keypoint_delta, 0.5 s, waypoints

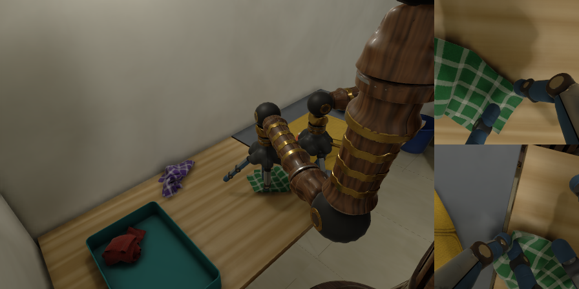R 303 722 839, 0 100 0, -99 0 -11, 0, tips 0 -6 181, 115 0 177, 0 11 184, -115 0 177. L 125 725 790, 0 100 0, -6 0 -100, 33, tips 0 26 179, 142 0 161, 0 -26 179, -146 0 158. Base. Camera 778, -4 57 82, 100 8 0

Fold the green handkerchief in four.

R500500500505500500496500499t500538473i500500500m500446456r499500500 L502531502501500495499500504t500500501i502500498m500500501r500500500 B500500500
